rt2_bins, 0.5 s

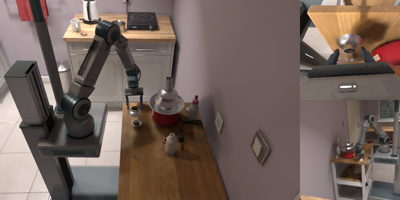R 339 205 36, 8 -58 -81, 99 14 0, 70. Base. Camera 383 -883 975, 3 78 -63, 100 -1 4

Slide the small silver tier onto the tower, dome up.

0 128 128 128 128 128 128 181 128 128 128
